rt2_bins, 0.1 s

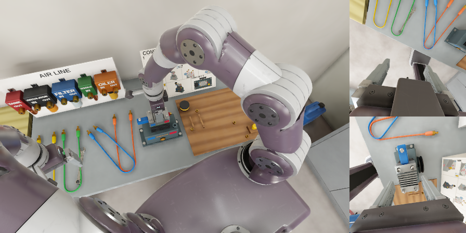R 437 -51 226, 0 -1 -100, 97 -26 0, 70. L 352 317 321, 0 0 -100, 0 -100 0, 94. Base. Camera 63 97 906, 41 -25 -88, -52 -85 0

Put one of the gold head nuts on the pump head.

0 125 121 134 128 128 146 174 128 128 128 128 128 128 0 128 128 128
